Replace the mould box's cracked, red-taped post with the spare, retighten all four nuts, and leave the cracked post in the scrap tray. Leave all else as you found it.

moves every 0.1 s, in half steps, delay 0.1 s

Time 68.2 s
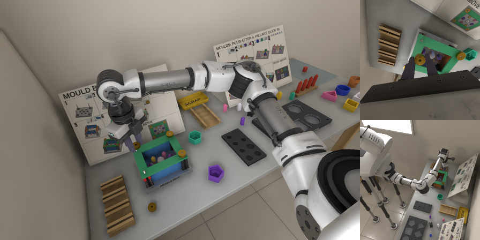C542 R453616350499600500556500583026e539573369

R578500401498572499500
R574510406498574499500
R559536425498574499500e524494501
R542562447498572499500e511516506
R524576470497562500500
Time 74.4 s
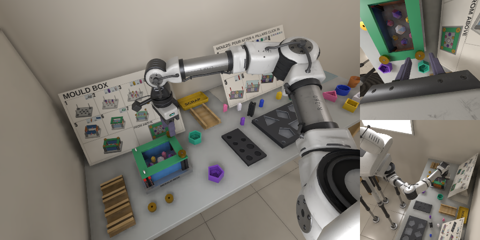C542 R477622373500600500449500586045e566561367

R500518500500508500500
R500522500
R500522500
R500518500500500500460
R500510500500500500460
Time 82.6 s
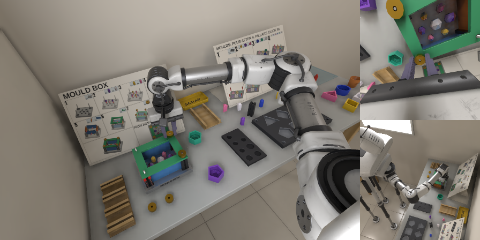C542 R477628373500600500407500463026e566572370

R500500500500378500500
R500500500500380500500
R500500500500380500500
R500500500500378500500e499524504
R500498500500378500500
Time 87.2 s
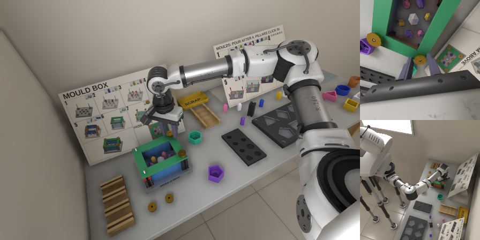C542 R477628373500600500415500552035e566563368

R500500500500570500500
R498498499500526500500
R500500500
hold
hold
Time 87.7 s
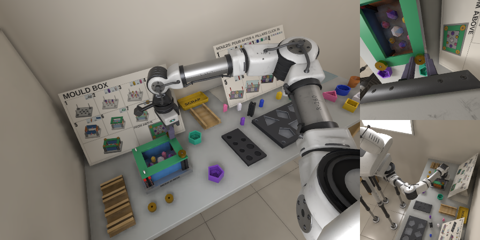C542 R477628373500600500454500589025e566561367

R500500500500492500500
R500500500500450500500
R500500500500404500500
R500500500500384500500
R500500500500380500500e500536510
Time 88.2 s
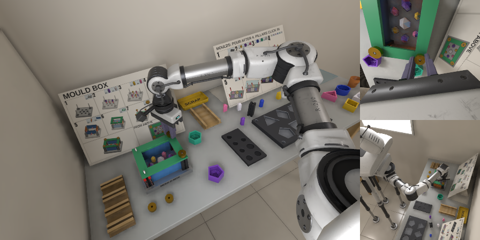C542 R477628373500600500419500558025e566564368

R500500500500380500500
R501500498500380500500
R501500498500378500500
R501500498500378500500
R501500498500380500500
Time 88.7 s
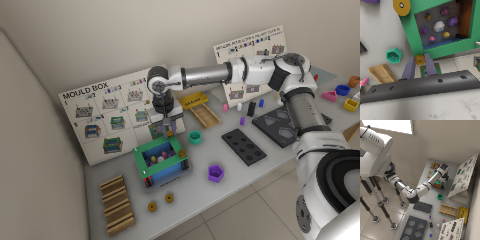C542 R477628373500600500412500452025e566572370

R501500498500380500500
R501500498500378500500
R501500498500378500500
R502500501500380500500
R502500501500380500500
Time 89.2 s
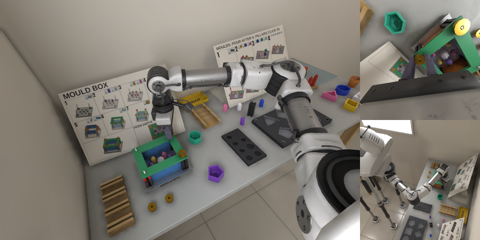C542 R477628373500600500505500400025e566577372

R502500501500380500500
R500500500500378500500
R500500500500378500500
R502500501500380500500
R502500501500380500500
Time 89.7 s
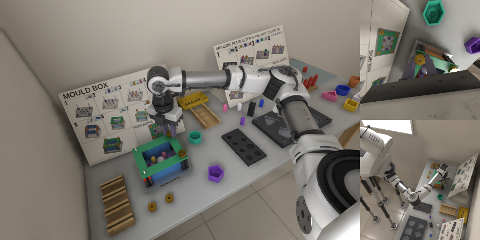C542 R477628373500600500592500461025e565581372

R502500501500380500500
R500500500500378500500e501486498
R500500500500378500500
R500500500500380500500
R502500501500388500515
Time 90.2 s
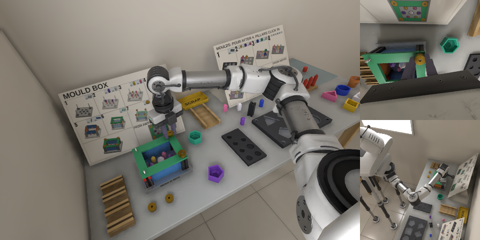C542 R477628373500600500575500566025e565582372

R500500500500428500510
hold
R500500500500496500500
hold
hold
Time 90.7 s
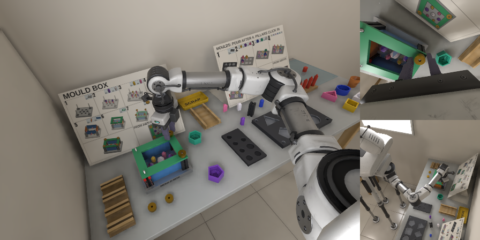C542 R477628373500600500540500591035e565583373

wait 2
R500500500500550500500
R500500500500600500500
R500500500500620500500
R500500500500620500500
R500500500500620500500
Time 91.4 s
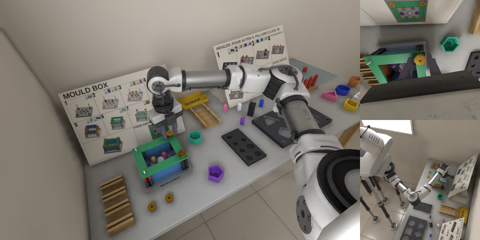C542 R477628373500600500590500544035e565581372

R500500500502620501500
R500500500502622501500
R502500501500622500500
R500500500499620502500e502486497
R500498500500620500500
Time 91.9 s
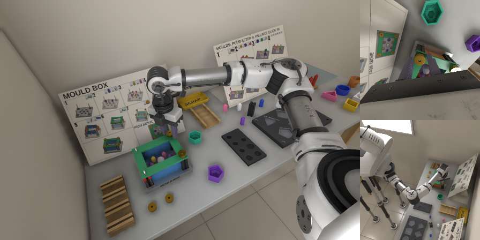C542 R477628373500600500579500438035e566576371

R500500500500620500500
R500500500500622500500
R500500500500622500500
R500500500502620501500
R500500500502620501500
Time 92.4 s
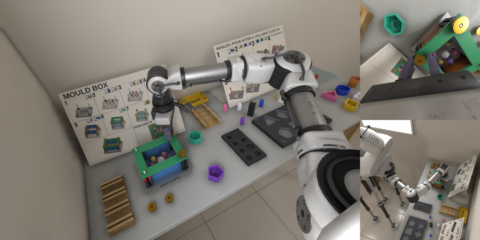C542 R477628373500600500479500402035e566570370

R500498500500620500500e502478494
R500500500500620500500
R500500500500622500500e499482494
R498500499500622500500e500500500
R500500500500620500500
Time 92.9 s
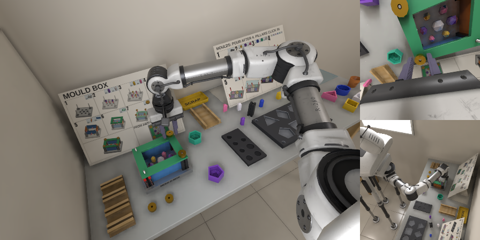C542 R477628373500600500403500477035e566563368

R500500500500620500500e501496498
R500500500500620500500e502506501
R500500500500620500500
R500500500500612500465
R500498500500572500500
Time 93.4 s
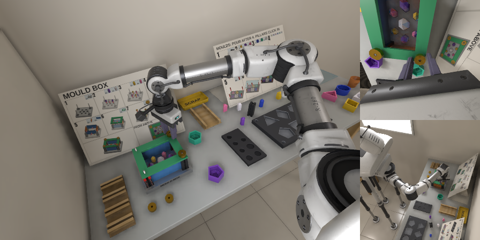C542 R477628373500600500436500577035e566562368

R500500500
R500502500500504500500e500506503
hold
hold
R500500500500492500500
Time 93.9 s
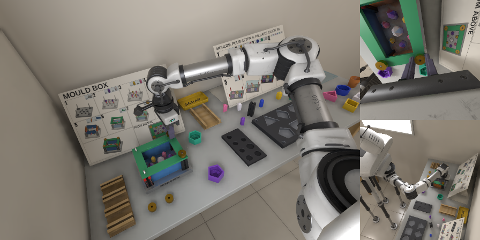C542 R477628373500600500454500589026e566560367

R500500500500450500500
R500500500500404500500
R500500500500384500500
R500500500500380500500
R500500500500378500500
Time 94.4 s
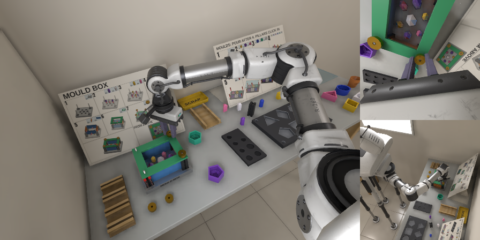C542 R477628373500600500408500539026e566564368

R500500500500378500500
R500500500500380500500
R500500500500380500500
R500500500500380500500e499530507
R500500500500380500500
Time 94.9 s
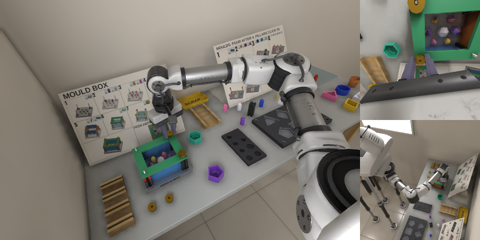C542 R477628373500600500425500434026e566571370

R500500500500378500500
R500500500500378500500
R500500500500380500500
R500500500500380500500
R500500500500378500500
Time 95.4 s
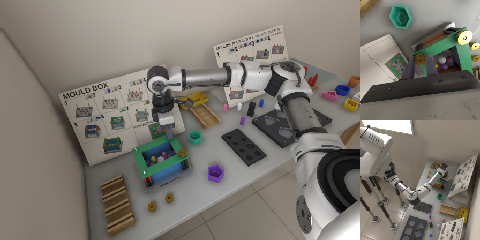C542 R477628373500600500527500404025e566578372

R500500500500378500500
R500500500500380500500
R500500500500380500500
R500500500500378500500
R500500500500378500500
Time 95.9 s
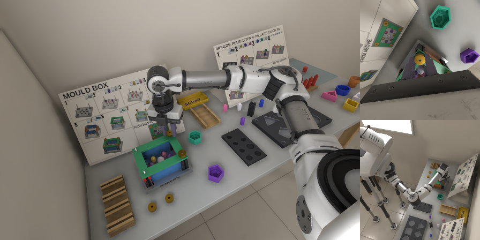C542 R477628373500600500598500483025e565582372

R500500500500380500500e501490498
R500500500500380500500
R500500500500380500500
R500500500500386500515
R500500500500428500509
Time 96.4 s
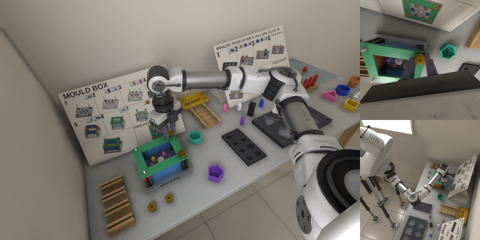C542 R477628373500600500559500581025e565582372

R500500500500474500500
hold
hold
hold
hold
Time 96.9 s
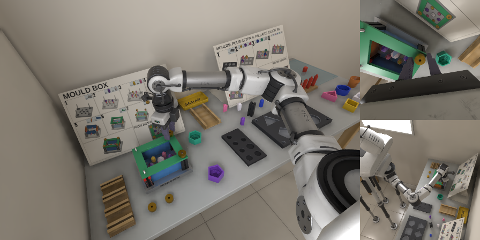C542 R477628373500600500540500591034e565584373

hold
R500500500500548500500
R500500500500596500500
R502500501500614500500
R500500500500614500500
R500500500500614500500
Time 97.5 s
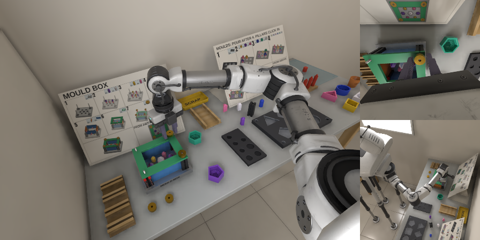C542 R477628373500600500588500547034e565581372

R500500500500616500500
R500500500500616500500
R500500500500614500500
R500500500500614500500
R500500500502616501500
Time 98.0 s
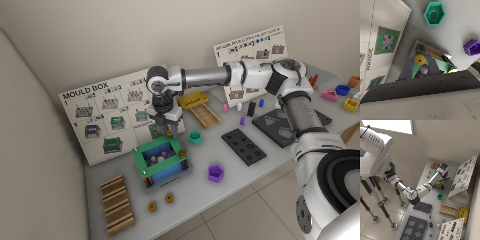C542 R477628373501600500584499446034e566576371

R500500500502616501500
R500500500499616502500
R500500500499614502500
R500498500500614500500e501482496
R501498498500616500500
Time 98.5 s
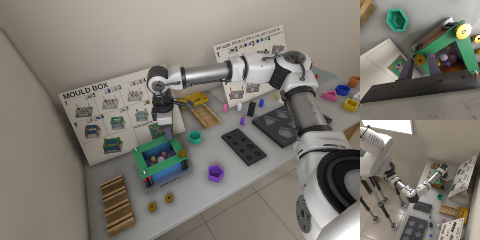C542 R477628373500600500492500400034e566570370

R500500500500616500500
R500500500500614500500
R500500500500614500500
R500500500500616500500e498496499
R500500500500616500500e500508503
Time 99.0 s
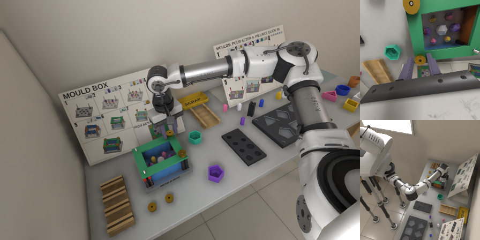C542 R477627373500600500409500459034e566563368

R500502500500614500500
R500500500500606500465e500500500
R500498500500568500500e499514504
R500500500500526500500
hold
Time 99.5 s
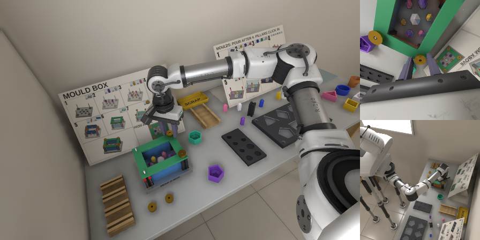C542 R477628373500600500409500540034e566564368

R500500500
hold
R500500500500492500500
R500500500500452500500
R500500500500408500500
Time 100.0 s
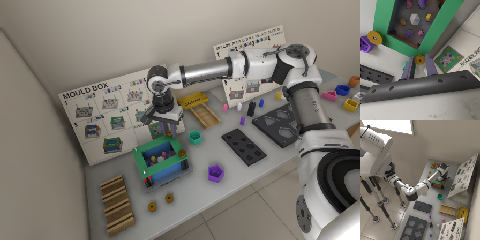C542 R477628373500600500406500535026e566565369

R500500500500388500500
R500500500500386500500
R500500500500386500500
R500500500500386500500
R500500500500384500500
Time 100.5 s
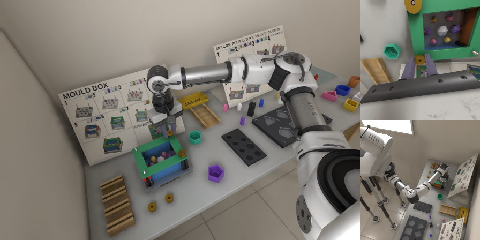C542 R477628373500600500422500438026e566571370

R500500500500384500500
R500500500500384500500e498528506
R500500500500384500500
R500500500500386500500
R500500500500386500500
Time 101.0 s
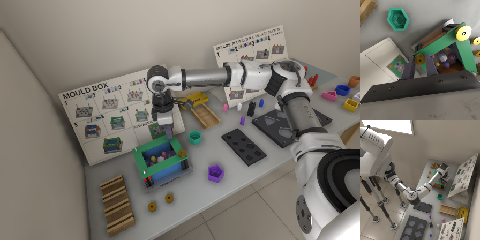C542 R477628373500600500517500402026e566577372

R500500500500384500500
R500500500500384500500
R500500500500384500500
R500500500500384500500
R500500500500386500500
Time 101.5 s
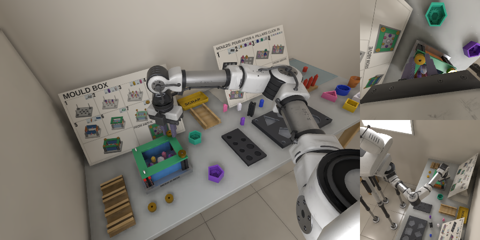C542 R477627373500600500595500468026e565581372

R500498500500386500500e503498500
R500496500500384500500e504486498
R500494500500384500500
R500492500500384500500
R500494500500392500500
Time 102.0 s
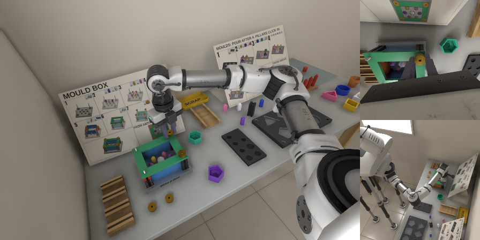C542 R477627373500600500573500568026e565581372

R500498500500432500500
hold
hold
hold
R500486500500504500500
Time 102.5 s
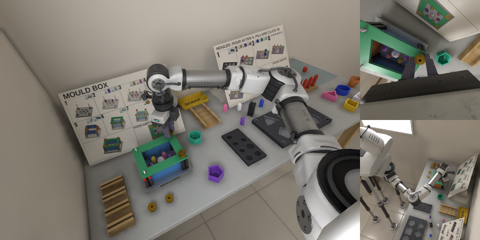C542 R477626373500600500541500591026e565583372

R503472500500510500500
R508458496500524500500e508460493
R519454492500542500500e518434486
R540464485500570500500e542440482
R560480479500594500500e562458480
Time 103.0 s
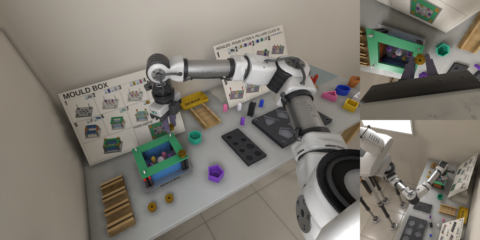C542 R480617372500600500562500579026e567574371

R568490475500608500500e571466477
R569496473498612499500
R564504477497614500500e565484475
R556514481499614502500e561488474
R546526483500614500500e548482474
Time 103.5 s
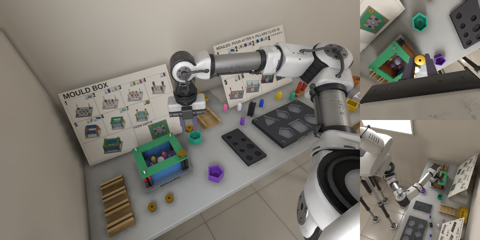C542 R497616365500600500599500489026e585565365

R537536486500614500500
R525550491500614500500e524490486
R515558497500612500500e514502496
R507556498500596500500
R501548498500576500500
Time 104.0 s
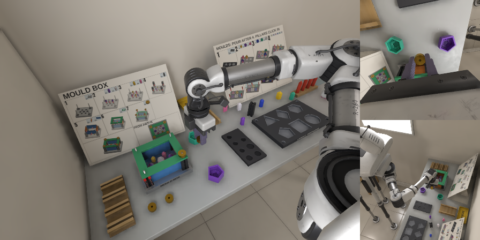C542 R504629362500600500541500409026e594562360

R500538500500546500500
R500534500500522500500
R500546500
R500560500
R500556500
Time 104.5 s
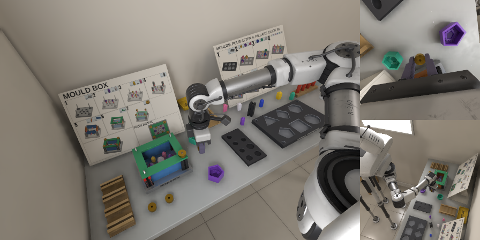C542 R505641362501600500512500401026e592564361

R500542500
R500530500
R500524500
R500514500
hold
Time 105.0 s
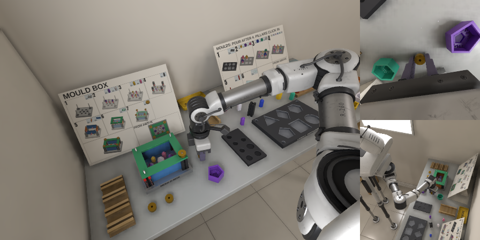C542 R504650362500600500512500401026e591569363

hold
R500504500500500500519
hold
hold
hold
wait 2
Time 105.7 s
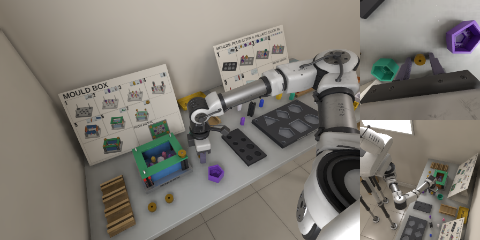C542 R504651362500600500512500401045e591570363

R500492500
R500482500
R500464500
R500442500
R500434500
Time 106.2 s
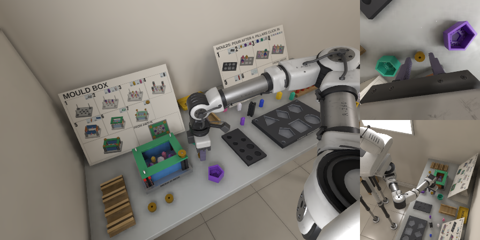C542 R504645362500600500512500401045e592568363

R500442500
R500456500500506500500e507492495
R500466500500520500500e506514502
R500466500500542500500e506506499
R500454500500566500500e504492495
